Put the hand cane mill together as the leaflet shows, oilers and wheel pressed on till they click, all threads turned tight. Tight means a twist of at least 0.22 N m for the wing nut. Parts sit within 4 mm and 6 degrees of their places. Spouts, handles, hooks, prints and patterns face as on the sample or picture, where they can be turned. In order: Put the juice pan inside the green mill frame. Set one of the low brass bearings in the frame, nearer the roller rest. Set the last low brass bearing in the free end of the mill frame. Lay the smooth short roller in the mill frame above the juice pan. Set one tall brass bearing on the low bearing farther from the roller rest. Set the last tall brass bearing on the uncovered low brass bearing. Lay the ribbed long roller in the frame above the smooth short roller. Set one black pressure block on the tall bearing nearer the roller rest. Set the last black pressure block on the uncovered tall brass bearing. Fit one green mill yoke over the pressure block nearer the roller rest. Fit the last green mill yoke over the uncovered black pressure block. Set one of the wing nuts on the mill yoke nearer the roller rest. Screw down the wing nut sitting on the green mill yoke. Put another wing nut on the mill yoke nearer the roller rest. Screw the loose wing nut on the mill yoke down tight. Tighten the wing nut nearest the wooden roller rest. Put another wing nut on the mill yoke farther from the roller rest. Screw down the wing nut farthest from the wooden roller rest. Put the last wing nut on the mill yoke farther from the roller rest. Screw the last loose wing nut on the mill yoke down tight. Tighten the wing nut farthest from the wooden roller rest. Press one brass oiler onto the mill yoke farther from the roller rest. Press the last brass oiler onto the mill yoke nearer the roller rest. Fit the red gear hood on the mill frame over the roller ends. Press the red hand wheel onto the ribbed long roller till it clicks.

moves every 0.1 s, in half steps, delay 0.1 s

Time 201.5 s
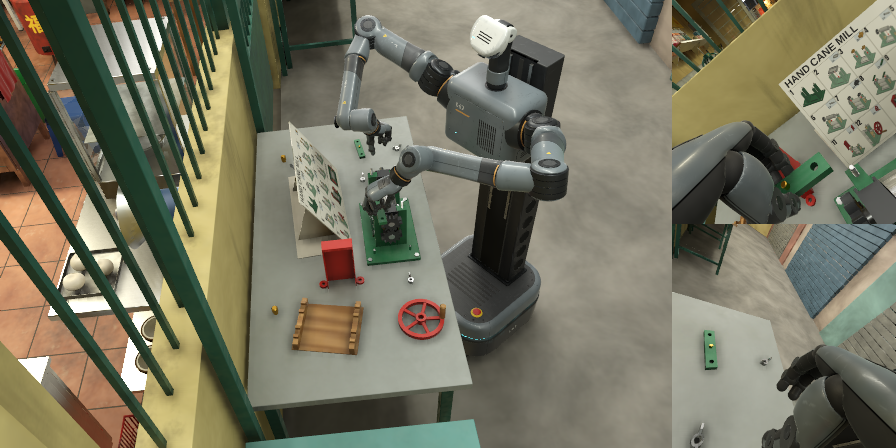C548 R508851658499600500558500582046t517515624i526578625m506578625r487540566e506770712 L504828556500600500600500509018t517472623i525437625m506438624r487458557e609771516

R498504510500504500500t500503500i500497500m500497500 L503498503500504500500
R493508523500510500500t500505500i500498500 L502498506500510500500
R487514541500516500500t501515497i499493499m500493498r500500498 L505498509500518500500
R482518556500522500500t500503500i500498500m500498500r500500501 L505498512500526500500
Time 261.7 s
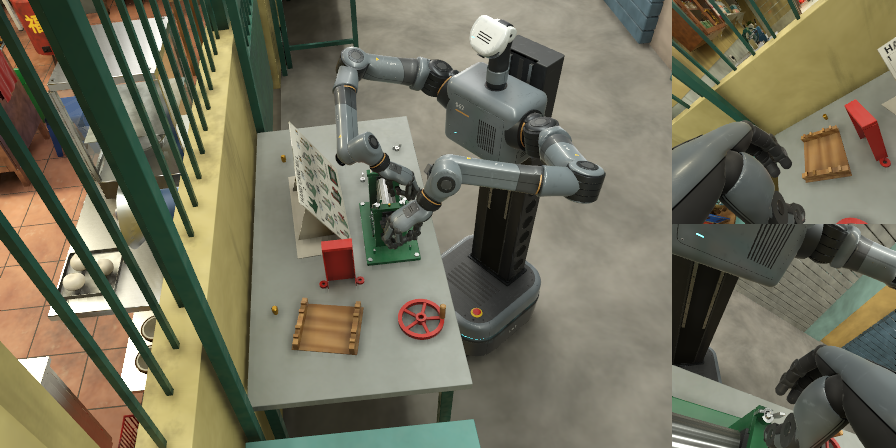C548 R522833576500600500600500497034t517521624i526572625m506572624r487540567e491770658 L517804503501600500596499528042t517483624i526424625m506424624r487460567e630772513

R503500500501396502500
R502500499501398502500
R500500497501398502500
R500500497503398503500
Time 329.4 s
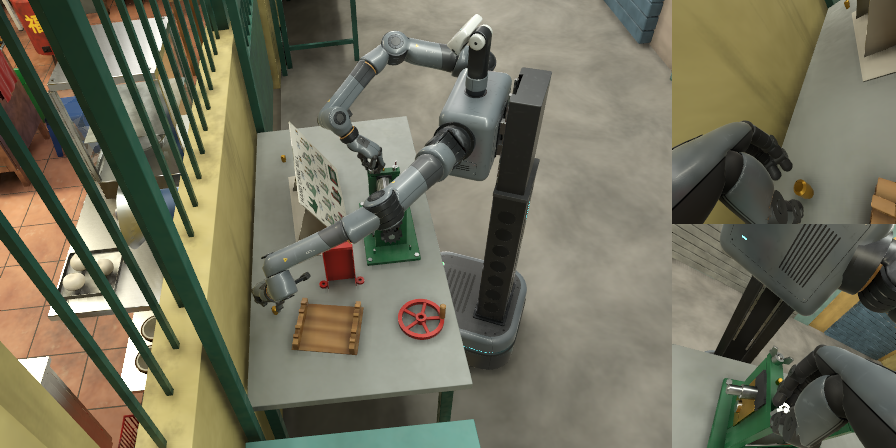C548 R500841618502600500596499472009t517534622i524557623m506564624r486543556e526775688 L417879512500600500571500429034t517479623i526428625m506428625r487460566e506794522

Rt498497500i500501500m500504501
Rt499497500i500501500m500504501
R500498500t499500500i500500499m500501500
R500492500t500494500i501508500m500506499r500499502
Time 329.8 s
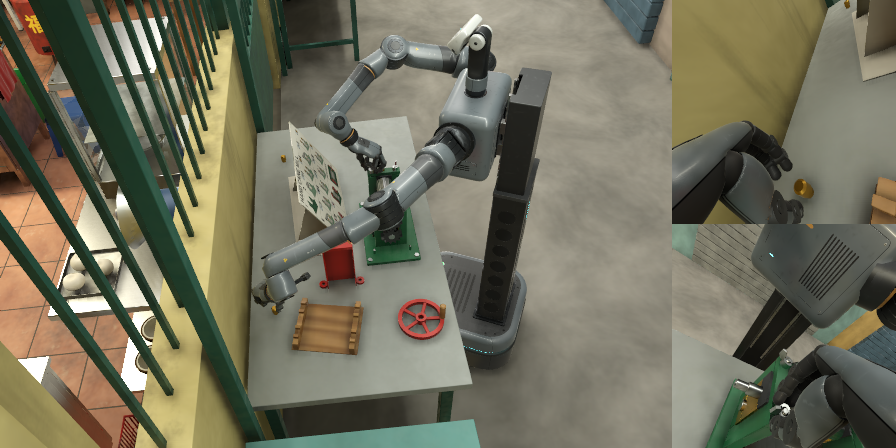C548 R501841618501600500598499479016t515531623i525558623m506568625r486543556e525775686 L417879512500600500571500429034t517479623i526428625m506428625r487460566e506794522

R502482499t501491500i501512501r500499505
R503468500t501492501i501511502m500504500r500498506
R508460501501504502500t501495501i501507501m500500501r500498506
R520464502501512502500r500499505
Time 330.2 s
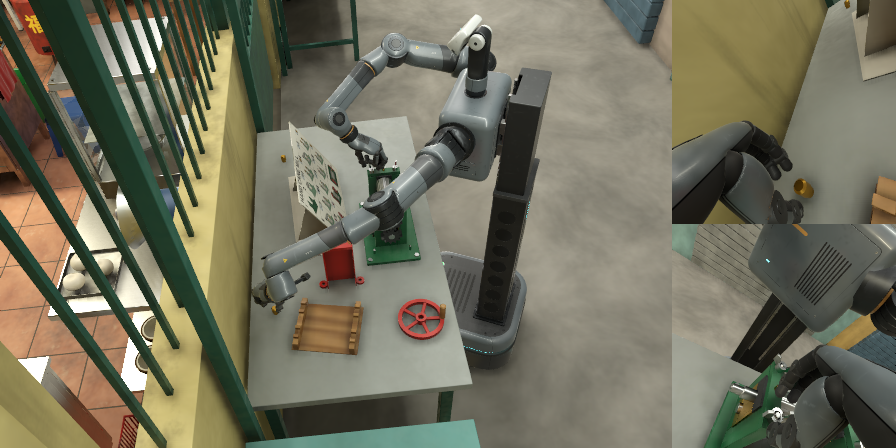C548 R501835618501600500597499478033t516522623i526570624m506573625r487540563e526772687 L417879512500600500571500429034t517479623i526428625m506428625r487460566e506794522

R533474502500520500500m500499500
R545486502498528501500r500500502
R554496503498532501500r500500501
R557502503498534501500
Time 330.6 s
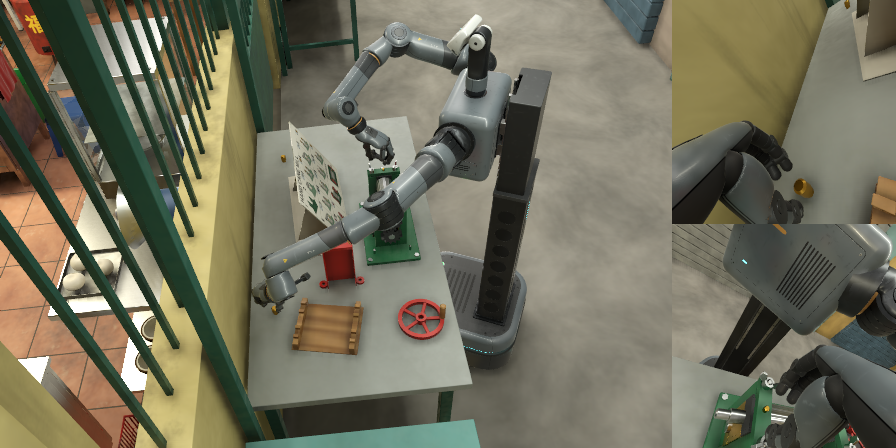C548 R509831618500600500593500462034t516522624i526571624m506572625r487540566e529768694 L417879512500600500571500429034t517479623i526428625m506428625r487460566e506795522

R554504503500532500500e524480548
R542514501500524500500
R528524500499518498500
R513534500499510498500
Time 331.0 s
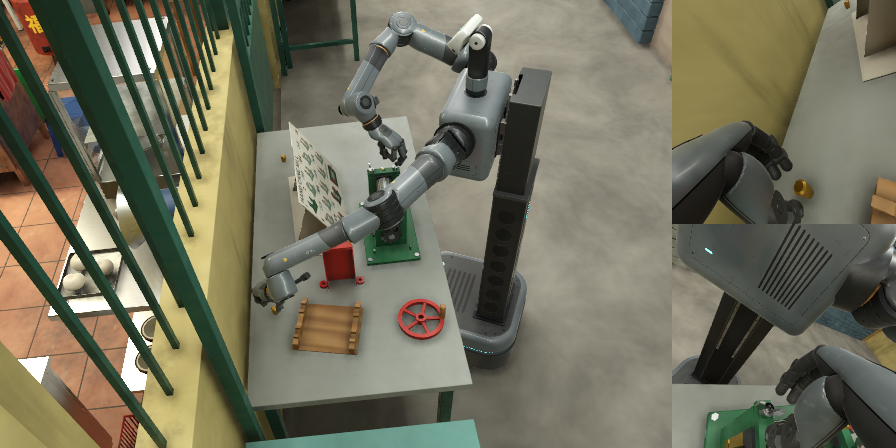C548 R520834619500600500582500442034t516522624i526572624m506572625r487540566e534765705 L417879512500600500571500429034t517479623i526428625m506428625r487460566e506794523

R503538500
R500532500
R500520500t501503500i500499500m500497500
R500510500500504500500t501509500i499493500m500491500
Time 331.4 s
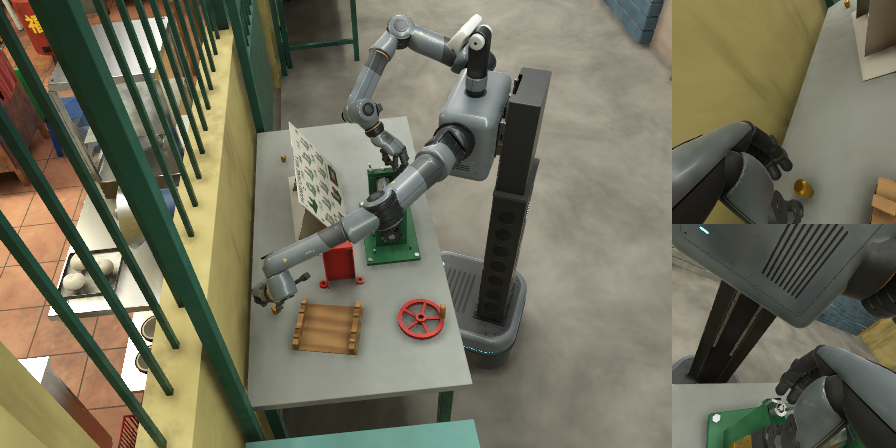C548 R520841619500600500581500441033t516522624i526571624m506571625r487540566e532768705 L417879512500600500571500429034t517479623i526428625m506428625r487460566e506794523

R501502502500508500500t501505499i500499500m500498499
R501500502t502520495i499491498m500491497r500500498
Rt504535486i499483495m500484493r500500497
Rt505541478i498477492m500479490r500500497
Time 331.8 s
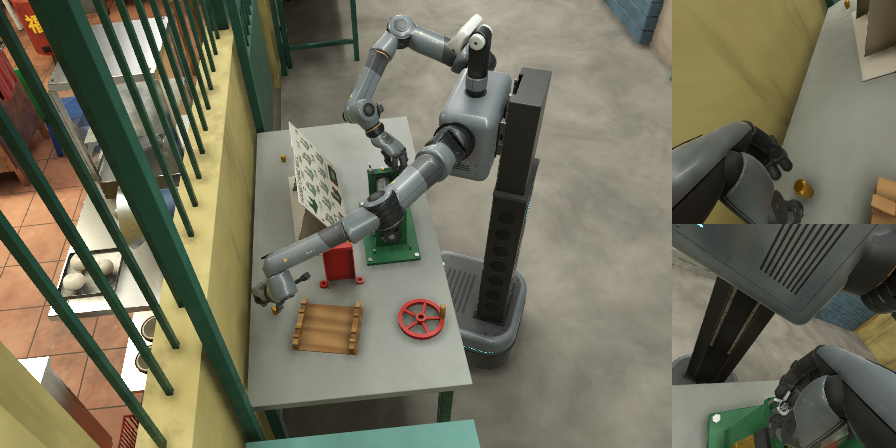C548 R520841619500600500579500438011t518536621i525566624m506562623r487540565e533768706 L417879512500600500571500429034t517479623i526428625m506428625r487460566e506794523

Rt505535480m500483492r500500497
R500500497498504501500t506537478i499483493m500480490r500500497
R500498497498524501500t506535480i499483494m500480491r500500497
R500500497500546500500t506532483i499485495m500482492r500500497
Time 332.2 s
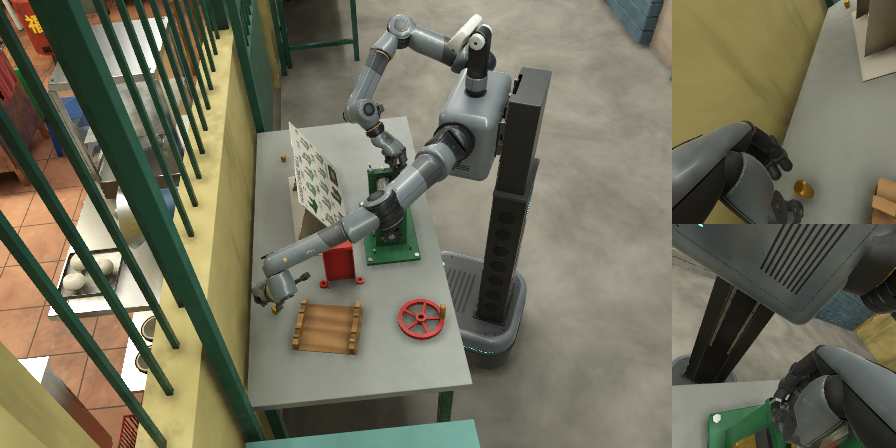C548 R520841619500600500577500436007t517538621i525560623m506562623r487540561e533768707 L417879512500600500571500429034t517479623i526428625m506428625r487460566e506794523

R500500497500558500500t506528486i499489496m500485493
R497500497500560500500t506522490i500494498m500487495r500501498
R496500495500562500500t507516494i500498499m500489496r500501498
R495500497500560503500t508511496i500501500m500491497
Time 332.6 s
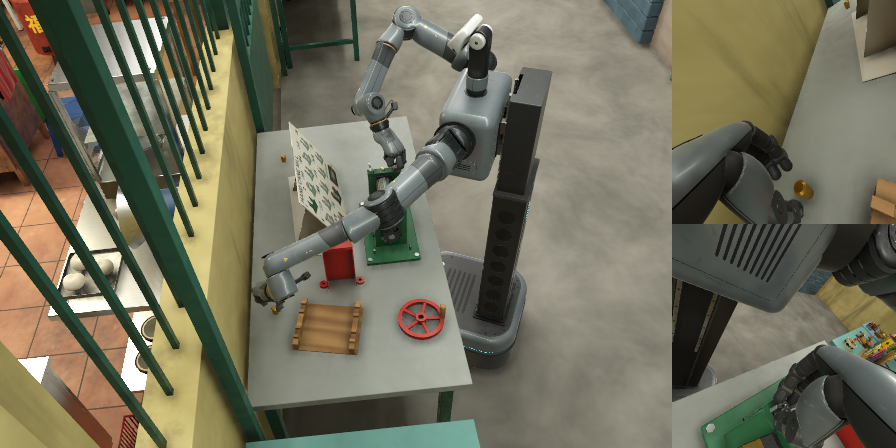C548 R521841619501600500541500409010t513536622i525559623m506565624r487541558e540763715 L417879512500600500571500429034t517479623i526428625m506428625r487460566e506794523

R495502497500554503500t508510498i500503501m500492498r500501499
R490502498498548501500t506510497
R489502499500536500500t507516495i500496499m500488496r500501499
R490502500500524500500t507517494r500501499
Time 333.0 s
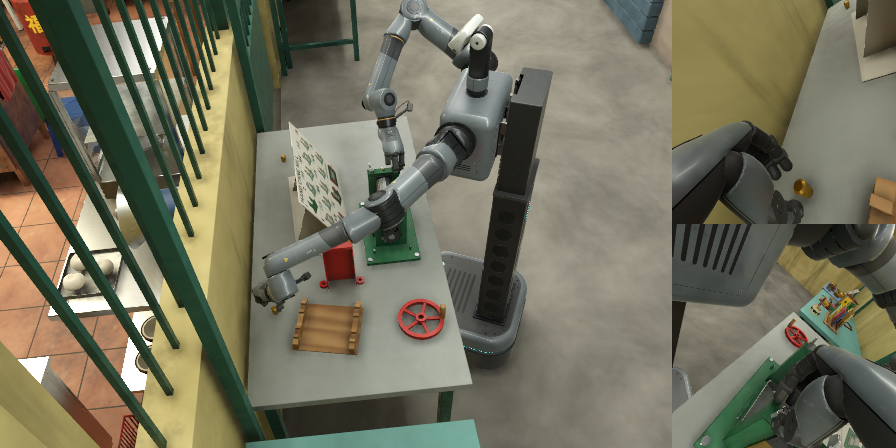C548 R522841619500600500510500401012t515534622i525560623m506566624r487542557e545756716 L418879512500600500571500429034t517479623i526428625m506428625r487460566e506794523

R490502500500518500500t508518493i500495498
R490502500498518501500m500488495
R490502500498518501500t508519493i500498499
R490502500500518500500t508521492i500498499m500486494
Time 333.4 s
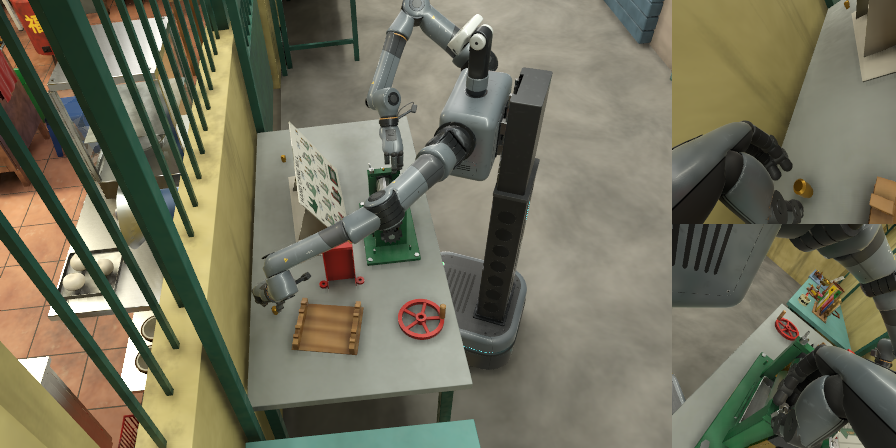C548 R522841619500600500501500400010t515535622i524557622m506566624r486543556e546754716 L417879512500600500571500429034t517479623i526428625m506428625r487460566e506794522

R490500500500520500500t509522491i500496499m500485494
R490502500501520502500i500497499
R490500500501518502500
R490500500500518500500
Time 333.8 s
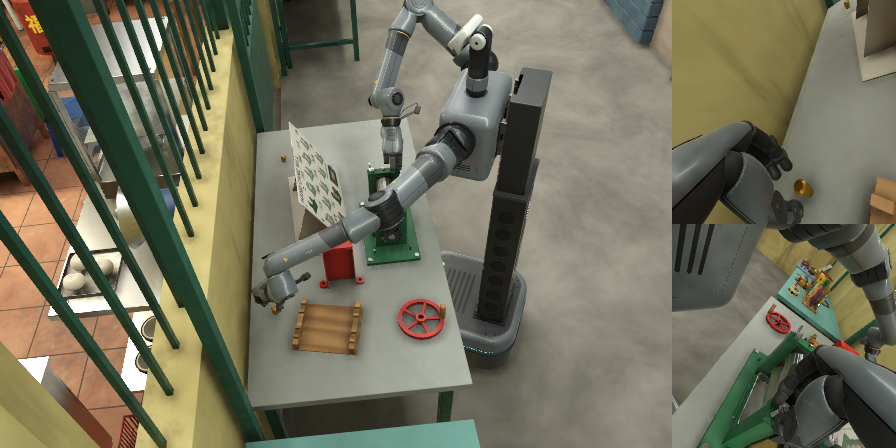C548 R522841619500600500489500401010t516535622i524557622m506565624r486543556e548749714 L417879512500600500571500429034t517479623i526428625m506428625r487460566e506794523

R490500500500518500500t508520492m500486495
R491500502498518501500
Rt509519493i500499500m500487495
Rt509518493
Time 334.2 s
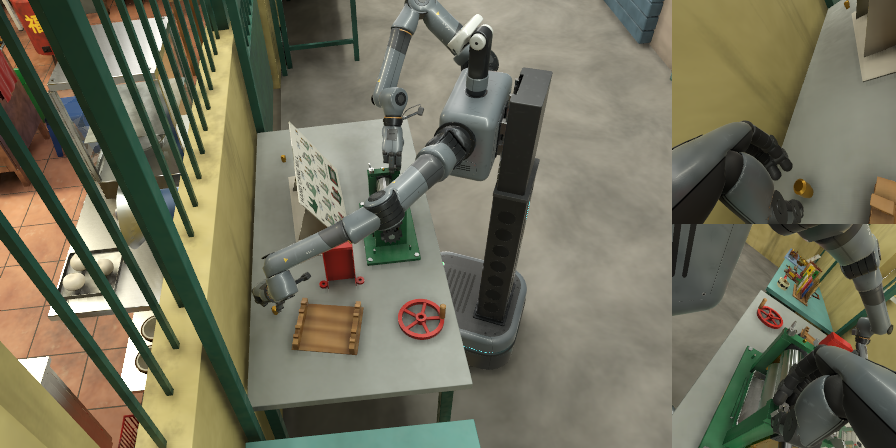C548 R522841619500600499480499402010t516535622i524557622m506565624r486543556e550747713 L417879512500600500571500429034t517479623i526428625m506428625r487460566e506794523

Rt509517493m500488495
Rt509516494i500499500
R498500501500500500500i500500499
Ri500500499
Rt510516494
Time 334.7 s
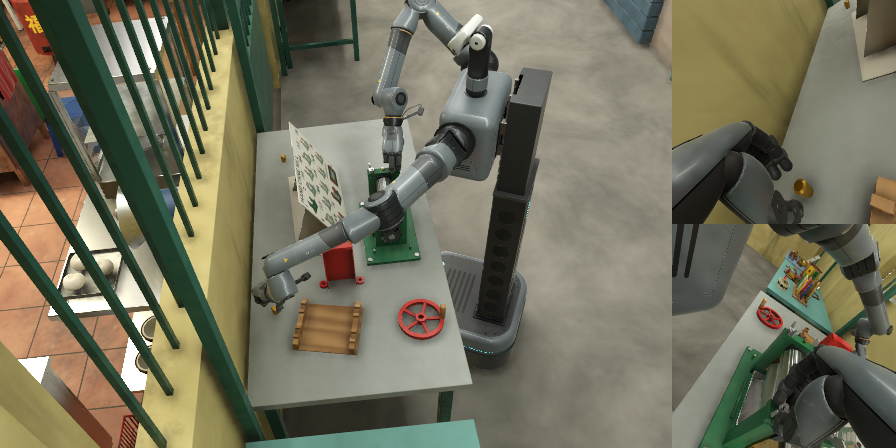C548 R522841619500600499482499402010t516535622i525558622m506565624r486543556e549747714 L417879512500600500571500429034t517479623i526428625m506428625r487460566e506794523

Ri500500501
R500500500500500500500
hold
hold
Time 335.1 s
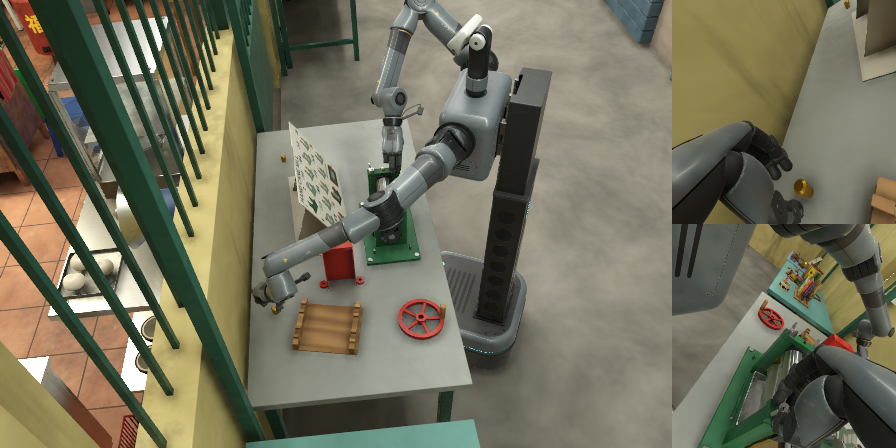C548 R522841619500600499483499401010t516535622i525558623m506565624r486543556e549748714 L417879512500600500571500429034t517479623i526428625m506428625r487460566e506794523

hold
R500500500500500500500t509515495m500489496
R496500501503472500500t505507498m500495498
R490502503503444500500t499500500m500501500
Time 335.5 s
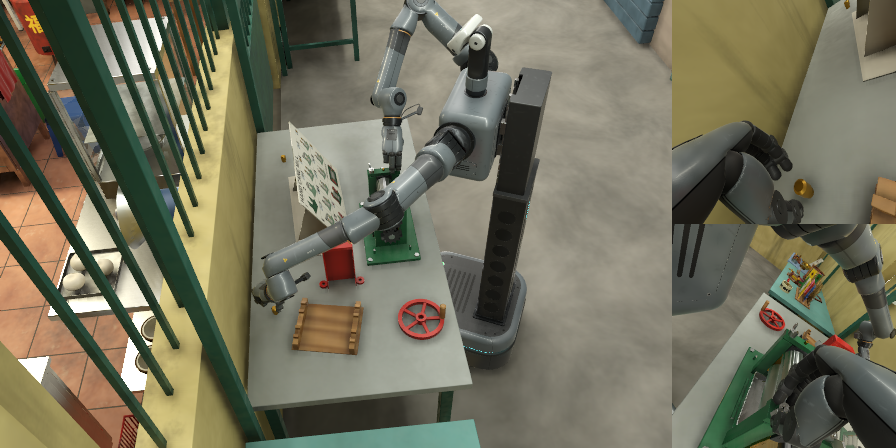C548 R522841619500600500493500400010t518535622i525559623m506565624r486543556e548751715 L417879512500600500571500429034t517479623i526428625m506428625r487460566e506794523

R491502502500456500500t499499500i500501500
R493500501498482501500t498498500i500502500m500503501
R494500499t499498500i500502500m500503500
Rt499499500i500500499m500501500
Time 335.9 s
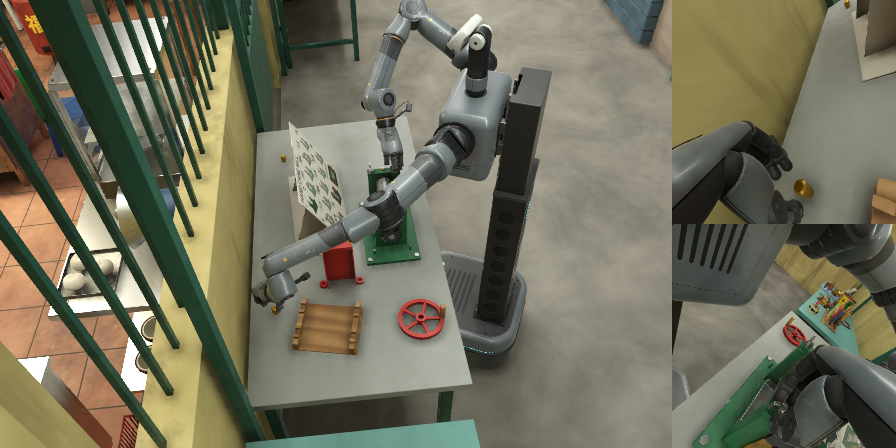C548 R521841619500600500514500401015t517533622i525562624m506567624r486543556e544758717 L417879512500600500571500429034t517479623i526428625m506428625r487460566e506794523

R497494500t500492500i501506500m500506500r500499502
R498484501t500491501i501510501r500499505
R501474502500498500500t500491501i501511501m500503500r500499505
R503468500500496500500t500495501i500505501r500499505
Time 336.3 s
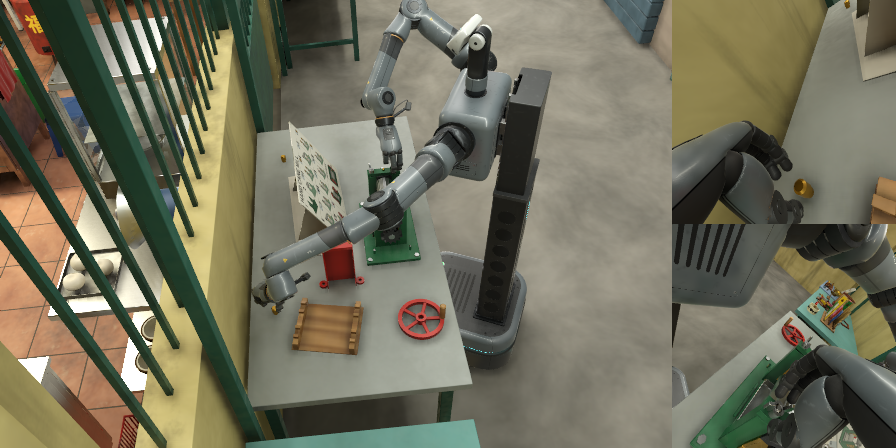C548 R520838619500600500514500401031t517524623i526571624m506572624r487542560e545756717 L417879512500600500571500429034t517479623i526428625m506428625r487460566e506794523

R502472499500488500500r500499505
R500480500502480499500i500499500r500499505
R500490500502476499500
R498498501500476500500
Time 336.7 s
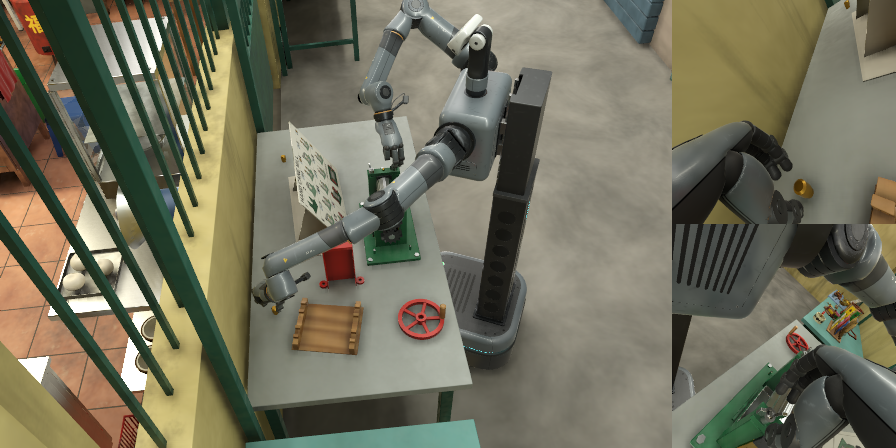C548 R520834619500600500526500404034t516522624i526572625m506572624r487540566e544757717 L417879512500600500571500429034t517479623i526428625m506428625r487460566e506794523

R500500500500480500500
R500500500500480500500
R500500500500450500500
R500500500503416500500
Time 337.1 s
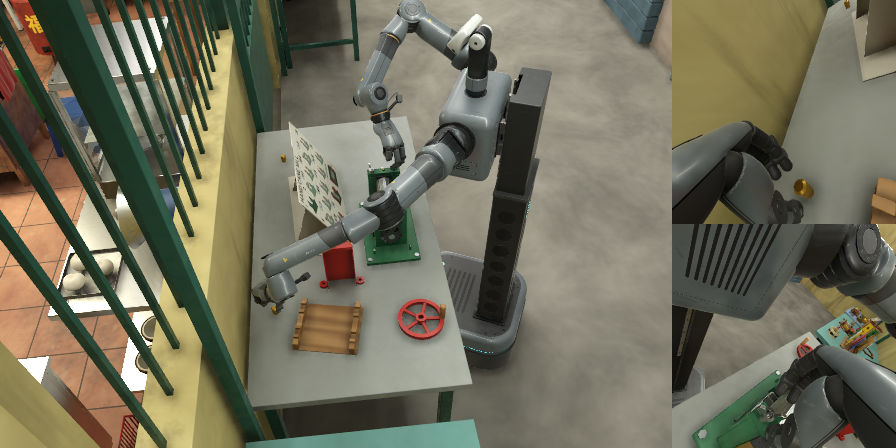C548 R520833619500600500549500413034t516522624i526572624m506572624r487540567e540761714 L417879512500600500571500429034t517479623i526428625m506428625r487460566e506794523

R497502497503400500500
R497500497502396499500
R500500497502396499500
R502500499501396502500
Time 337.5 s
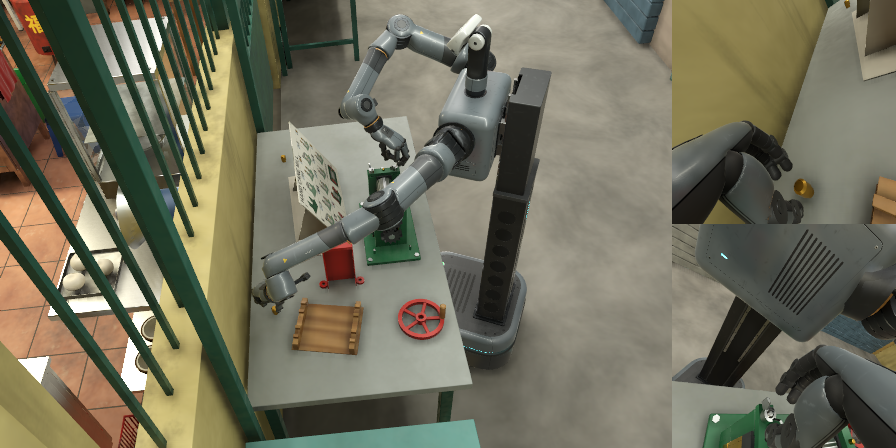C548 R520834619500600500596500471034t516522624i526572624m506572624r487540567e530767699 L417879511500600500571500429034t517479623i526428625m506428625r487460566e506794522

R502498499501396502500
R500498497503396500500
R500500497503396500500e499478420
R502500496503396500500e515450423
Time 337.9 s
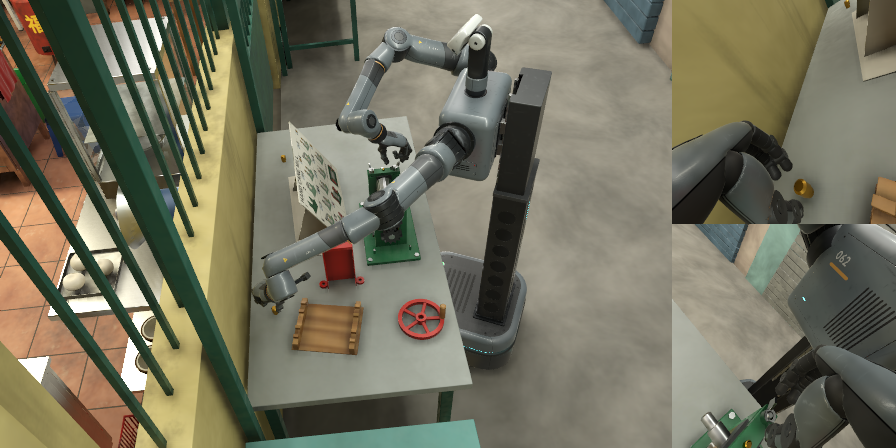C548 R520834618500600499588500547034t516522624i526572624m506572624r487540567e527766682 L417879512500600500571500429034t517479623i526428625m506428625r487460566e506794522

R503500497503396503500e527434432
R503500500501396502500
R503498500501396502500e507486484
R501498502501396502500
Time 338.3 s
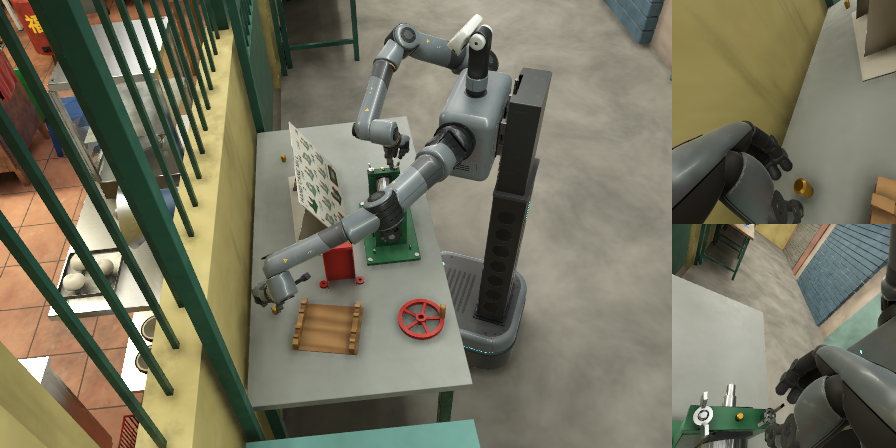C548 R520833618500600500528500596034t516522624i526572624m506572624r487540567e531757672 L417879511500600500571500429034t517479623i526428625m506428625r487460566e506794523

R500500500500398500500e518466503
R502500499501404502500e534442501
R504506499501440502500
R504514502502480499500
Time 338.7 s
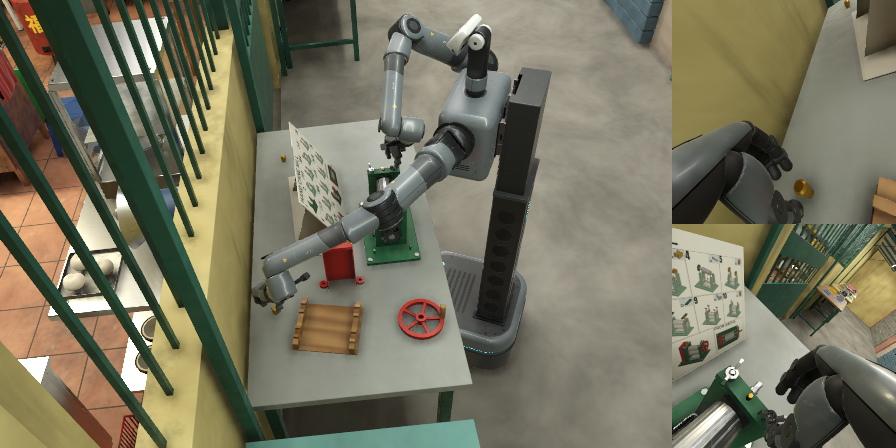C548 R521834618499600500465500594034t516522624i526572624m506572624r487540567e536749673 L417879512500600500571500429034t517479623i526428625m506428625r487460566e505794523

R498526501e483526501
R497532500e482532500
R499528498
R503520500t500503500i500498500m500498500
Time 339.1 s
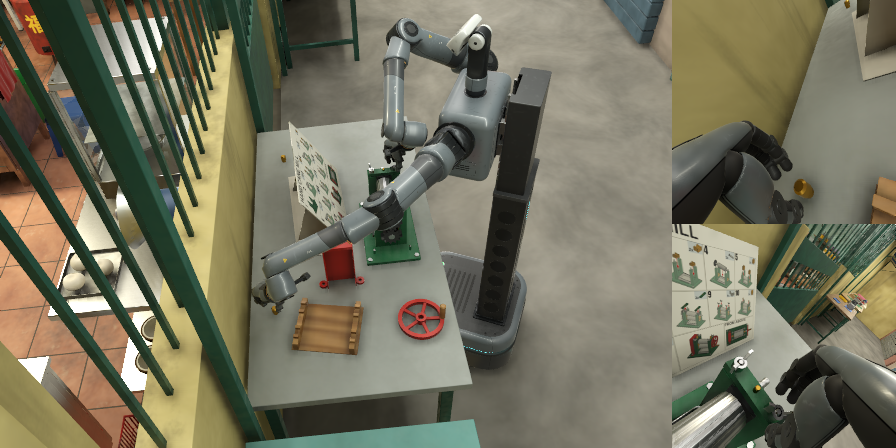C548 R520840618500600500464500593034t516522624i526572624m506572624r487540567e533753672 L417879512500600500571500429034t517479623i526428625m506428625r487460566e506794523

R503508500498504501500t500505500i499492500m500492500e493512501
R501502502498506501500t500505500i499490500m500490500e491516505
R498500501500506500500t500505500i500495500m500496500
Rt500504500i500496500m500496500
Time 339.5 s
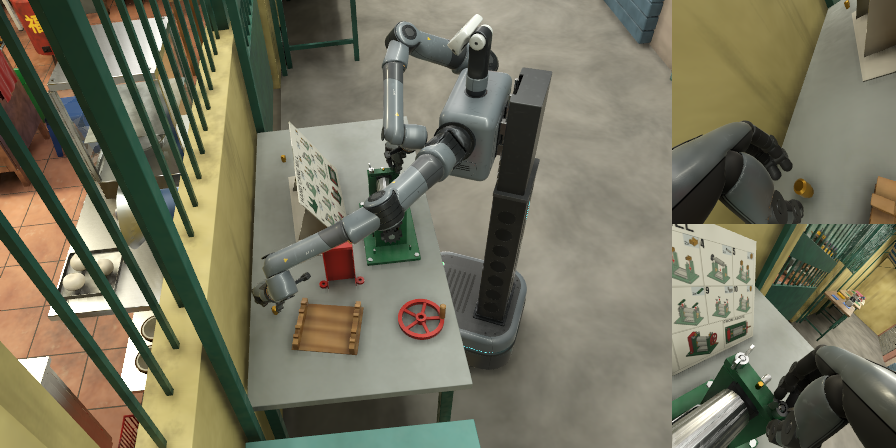C548 R521841618500600500467500594020t517527624i525563625m506564624r487540567e532757672 L417879512500600500571500429034t517479623i526428625m506428625r487460566e506794522

Rt500504500
Rt501504499
Rt502515495i499492497m500493497r500500498
Rt503523491i499488496m500489495r500500497
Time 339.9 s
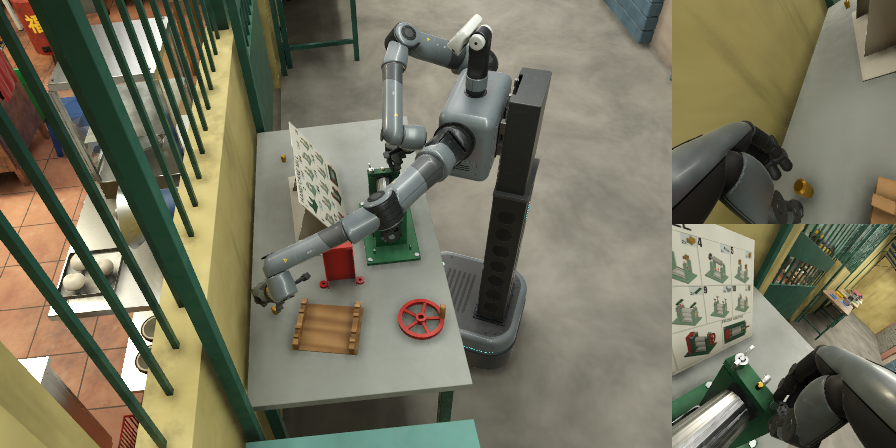C548 R521841618500600500467500595011t517534622i525561624m506561624r487540566e532757672 L417879512500600500571500429034t517479623i526428625m506428625r487460566e506794523

R500500500500514500500t501515495i499491497m500492496
R500500500500540500500t501513496i499493498m500493497r500500497
R500500500500554500500t502512496r500500497e486528496
R501500502500550500500t503511497i500496499m500494498r500500497
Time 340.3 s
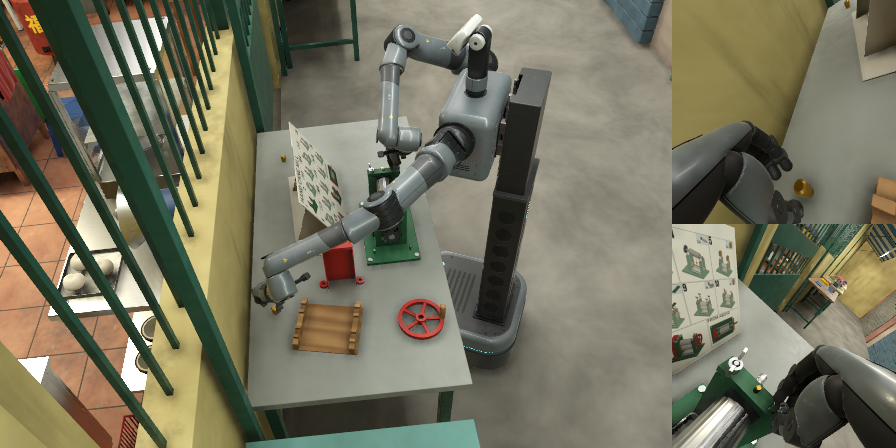C548 R520841618500600500491500600009t515535622i525558624m506562624r487540562e530760671 L417879512500600500571500429034t517479623i526428625m506428625r487460566e506794523

R503500500500544500500t504508498i500498499m500494498r500500497e497508497
R504500499500542500500t505507498i500499500m500494498
R504500499499542498500t505506498i500501500m500494498r500501497
R506502498497542500500t503505499i500502501
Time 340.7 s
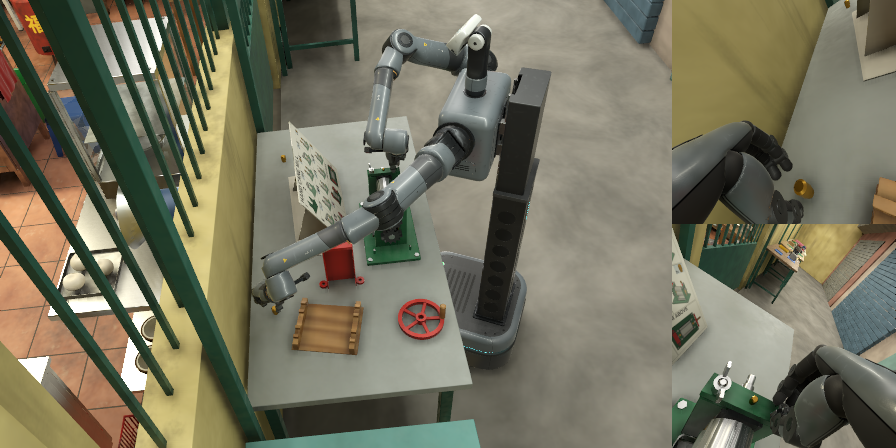C548 R519841618500600501522500597012t515533623i524557624m506565625r487541559e529762671 L417879512500600500571500429034t517479623i526428625m506428625r487460566e506794523

R507502496497536500500e500500500
R507502496499526498500t506510498i500497499m500490497r500501499
R508502494500520500500t508512497
R508502494500518500500t508511497r500501499
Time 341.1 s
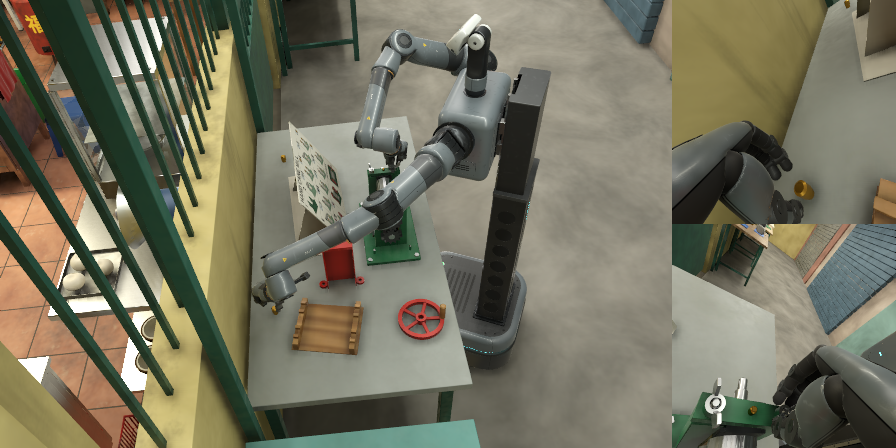C548 R519841619499600501541500591012t513532623i524556623m506566625r487542557e529762671 L417879512500600500571500429034t517479623i526428625m506428625r487460566e506794523

R502500499500496500500t509510498
hold
hold
R502500499
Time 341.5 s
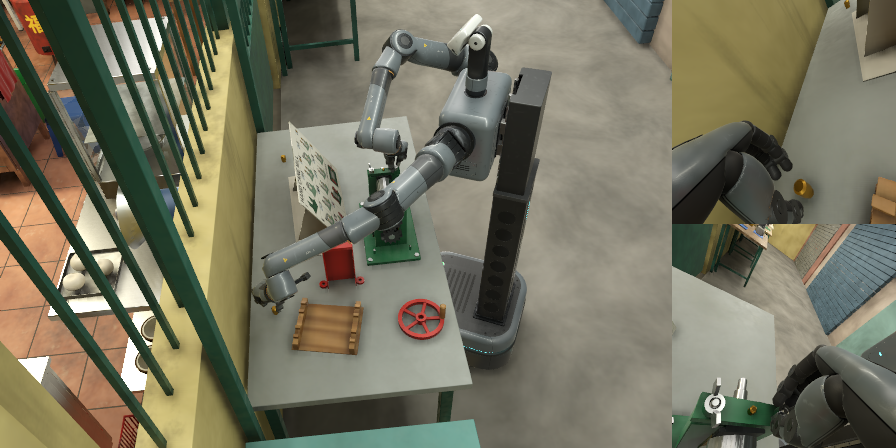C548 R519841619499600501539499592012t514532623i524556623m506565625r486542556e529762671 L417879512500600500571500429034t517479623i526428625m506428625r487460566e506794522

hold
Rt508508498i500501500m500492497 L500502500
Rt507505499i500502501m500493498 L501512504
Rt506504499i500502501m500494498r500500501 L501524507
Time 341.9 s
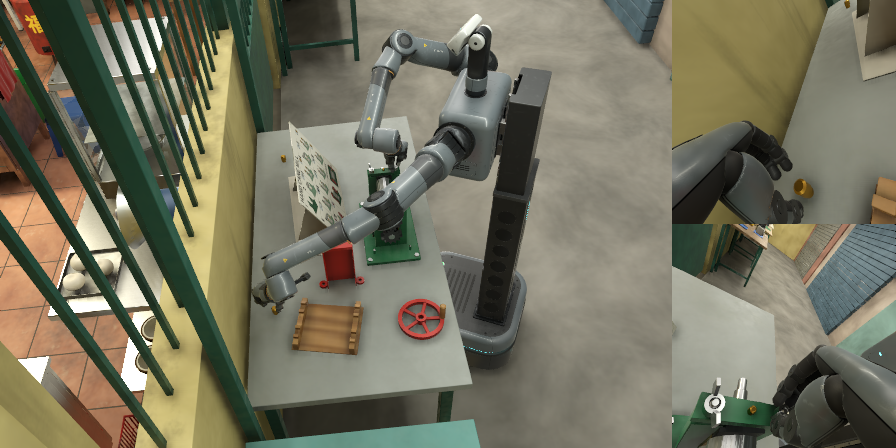C548 R519841619499600501539499592013t515532623i524557623m506565625r486542556e529762671 L417880512500600500571500429034t517479623i526428625m506428625r487460566e505795523

Rt505504499 L499532508
Rt505503499i500501500r500500502 L499536506e500530503
Rr500499502 L500530503e501528502
Rt506505499 L503520500e498518501
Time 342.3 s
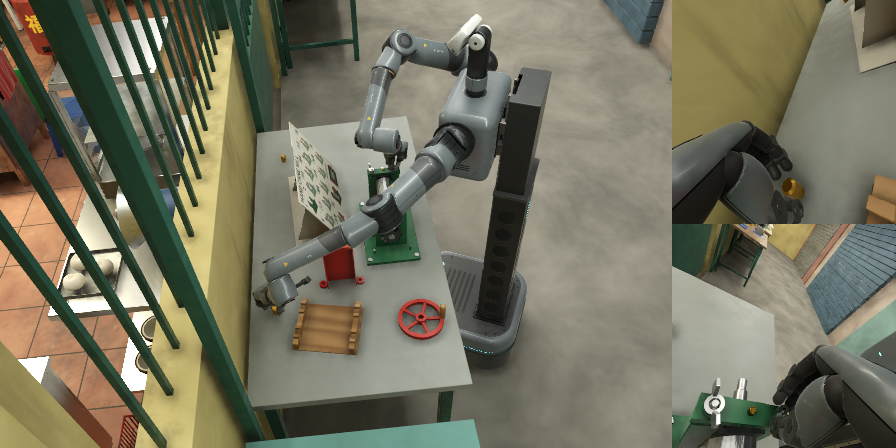C548 R519841619499600501539499592014t514531623i525558624m506565625r487542558e529762671 L417887513500600500571500429034t517479623i526428625m506428625r487460566e505801524

Rt507509498i500498499m500492497 L500508500e497508503
Rt507511498i500497499r500501499 L500502500e500504500
Rr500501498
Rm500491497 Lt500497500i500503500m500504500
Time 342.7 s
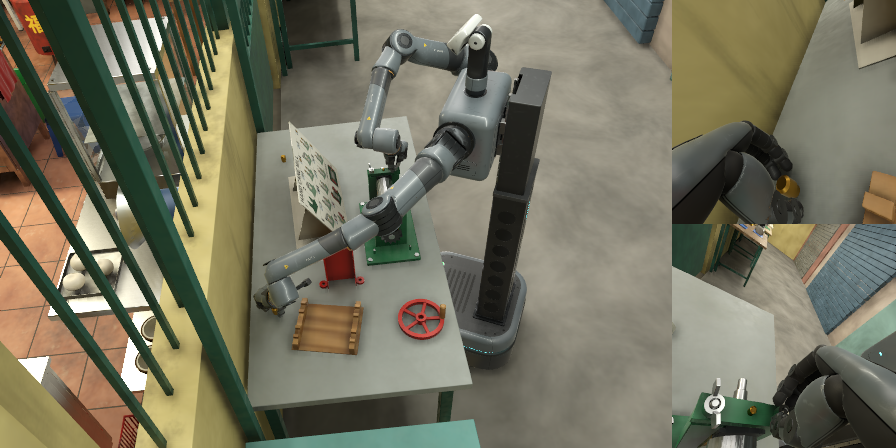C548 R519841619499600501539499592013t515531623i524557623m506565625r487542558e529762671 L417888514500600500571500429034t517479623i526428625m506428625r487460566e505802524

Rt508510497 Lt500495500i500505500m500505500
Lm500506500
Rt508508498i500501500m500492497 Lt500496500i500505500m500506500
Rt507508498 Lt500497500i500505500m500506500
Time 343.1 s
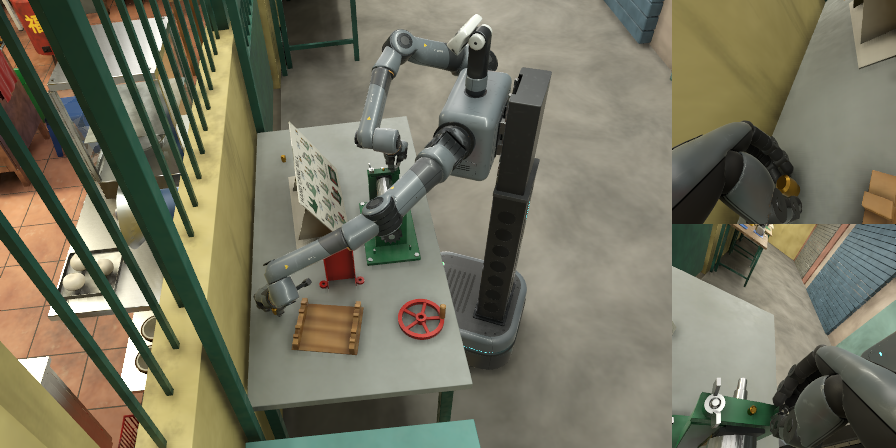C548 R519841619499600501539499592013t515531623i524557623m506565625r486542557e529762671 L417888513500600500571500429023t517474623i525433625m506435625r487460566e505802524

Rt508509498i500499500 Lt500497500i500505500m500506500
Rt508510498m500491497 Lt500497500i500505500m500506500
Lt500496500i500505500m500506500
Rt508510497m500491496 Lt500499500i499505500m500506500
